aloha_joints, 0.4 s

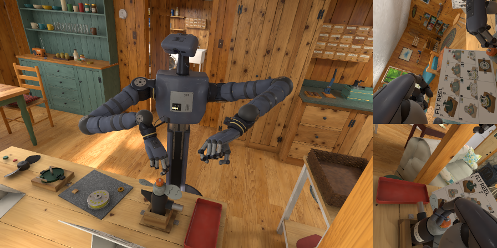R joints 60 43 -59 124 55 -80 36, 478 -88 238, 0 0 -100, 82 57 0, 46, tips 15 16 124, 24 77 125, 6 77 125, -10 40 66, -21 39 59. L joints -60 137 62 98 117 -22 -40, 626 101 377, 51 -11 -85, -23 94 -26, 25, tips 16 -19 106, 16 -74 107, 7 -43 74, -10 -40 66, -22 -39 60. Torso joints 749. Base. Camera 1160 -40 806, -89 6 -46, 4 100 7
[-1.051, 2.383, 1.074, 1.707, 2.036, -0.391, -0.693, 0.26, 0.016, -0.019, 0.106, 0.016, -0.074, 0.107, 0.007, -0.043, 0.074, -0.010, -0.040, 0.066, -0.022, -0.039, 0.060, 1.051, 0.742, -1.027, 2.158, 0.958, -1.391, 0.629, 0.48, 0.015, 0.016, 0.124, 0.024, 0.077, 0.125, 0.006, 0.077, 0.125, -0.010, 0.040, 0.066, -0.021, 0.039, 0.059, 0.749, 0.000, 0.000, 0.000]

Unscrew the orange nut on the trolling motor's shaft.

[-1.052, 2.383, 1.075, 1.706, 2.037, -0.391, -0.694, 0.26, 0.017, -0.019, 0.106, 0.016, -0.074, 0.107, 0.007, -0.043, 0.074, -0.010, -0.040, 0.066, -0.021, -0.039, 0.060, 1.153, 0.615, -1.019, 2.035, 0.862, -1.577, 0.866, 0.48, 0.015, 0.016, 0.124, 0.024, 0.078, 0.125, 0.006, 0.077, 0.125, -0.010, 0.040, 0.065, -0.022, 0.039, 0.059, 0.749, 0.000, 0.000, 0.000]
